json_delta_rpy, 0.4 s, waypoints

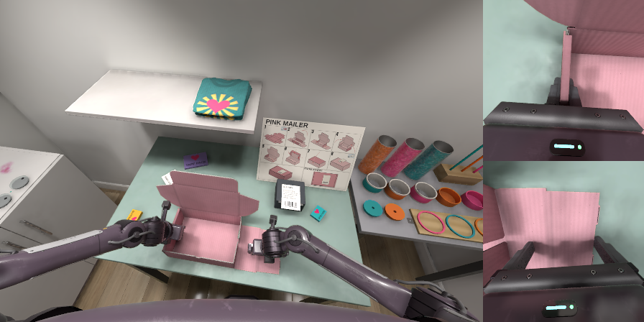R 341 -87 15, 14 2 -99, -5 -100 -3, 110. L 419 265 22, 39 -6 -92, -16 -99 -1, 10. Base. Camera 125 -2 835, 62 2 -78, 2 -100 0

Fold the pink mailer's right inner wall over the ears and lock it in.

{"right": {"position": {"x": 1.6, "y": 8.3, "z": 5.3}, "rotation": {"roll": 2.9, "pitch": -7.4, "yaw": -3.0}}, "left": {"position": {"x": -1.2, "y": -2.2, "z": -10.4}, "rotation": {"roll": -0.8, "pitch": -1.1, "yaw": -0.8}, "grip": 0.08}, "base": {"forward": 0.0, "left": 0.1, "turn_left": 0.0}}
